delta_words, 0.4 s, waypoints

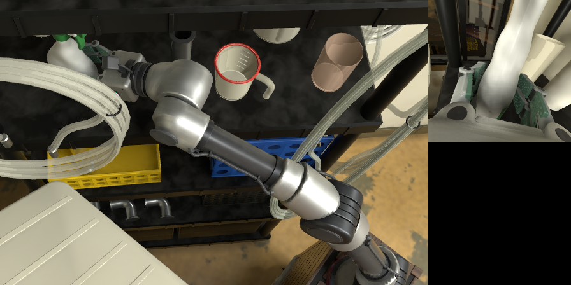R -190 928 515, -88 35 32, 35 3 94, 65. Camera 1458, 8 93 37, 100 -9 0

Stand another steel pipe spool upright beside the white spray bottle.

R down 1 away 1 open 22
